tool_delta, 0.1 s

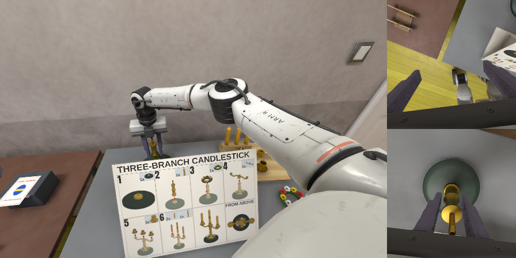R -166 494 488, 0 100 1, 98 -1 21, 40. L -380 210 124, 0 100 0, 79 0 61, 128. Base. Head -38 37. Camera 593, 0 60 80, 100 0 0

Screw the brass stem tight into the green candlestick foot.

R500500500500499450460 L500500500 B500500500 E501500
